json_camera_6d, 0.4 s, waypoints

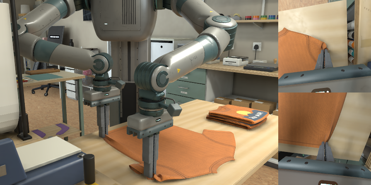R -131 151 994, 0 97 23, -70 16 -70, 3. L 29 213 731, -1 97 23, -70 16 -70, 3. Base. Camera 388, 0 -97 -23
{"right": {"position": [-0.131, 0.151, 0.994], "rotation": [0.714, 0.163, -0.681, -0.700, 0.161, -0.695], "gripper": 0.003}, "left": {"position": [0.029, 0.213, 0.731], "rotation": [0.713, 0.167, -0.681, -0.701, 0.156, -0.695], "gripper": 0.003}, "base": [0.000, 0.000, 0.000]}

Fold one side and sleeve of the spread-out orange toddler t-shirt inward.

{"right": {"position": [-0.129, 0.143, 0.995], "rotation": [0.715, 0.161, -0.680, -0.696, 0.085, -0.712], "gripper": 0.001}, "left": {"position": [0.035, 0.187, 0.729], "rotation": [0.717, 0.156, -0.679, -0.696, 0.109, -0.710], "gripper": 0.000}, "base": [0.000, 0.000, 0.000]}
